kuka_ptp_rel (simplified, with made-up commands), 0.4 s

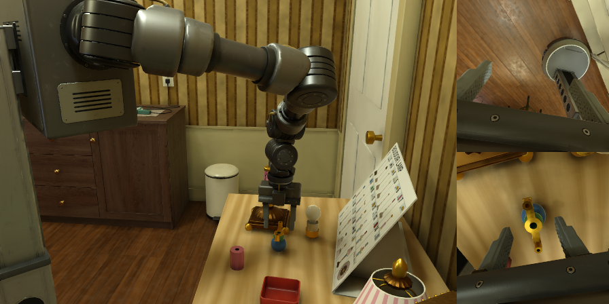R joints 78 20 -121 83 -54 -8 -67, 508 -201 838, 0 0 -100, 66 -75 0, 60. L joints 1 133 2 127 -63 35 136, 333 477 1273, 0 0 -100, 0 -100 0, 110. Torso joints 871. Base. Camera -174 -912 1364, 56 77 -31, 81 -59 -1

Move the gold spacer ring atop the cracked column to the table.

R: PTP_REL {A1 7.97, A2 -2.30, A3 4.75, A4 5.18, A5 -8.35, A6 4.49, A7 6.93}
L: PTP_REL {A1 -0.07, A2 0.01, A3 0.02, A4 -0.05, A5 0.01, A6 0.01, A7 -0.02}
